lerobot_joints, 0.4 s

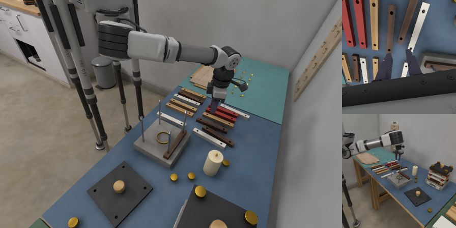R joints 31 108 -100 103 -75 77 30, 711 171 142, 0 0 -100, 64 -77 0, 30. Torso joints 653. Base. Camera 985 -347 613, -52 51 -69, 66 75 6
{"j1.pos": 30.9, "j2.pos": 107.5, "j3.pos": -99.5, "j4.pos": 103.2, "j5.pos": -74.5, "j6.pos": 77.2, "j7.pos": 29.6, "grip.pos": 27, "t1.pos": 653.2, "forward.pos": 0.0, "left.pos": 0.0, "turn_left.pos": 0.0}

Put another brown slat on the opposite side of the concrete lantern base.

{"j1.pos": 24.0, "j2.pos": 103.1, "j3.pos": -106.8, "j4.pos": 100.2, "j5.pos": -79.4, "j6.pos": 71.3, "j7.pos": 49.6, "grip.pos": 27, "t1.pos": 653.2, "forward.pos": -0.2, "left.pos": 0.1, "turn_left.pos": 0.0}
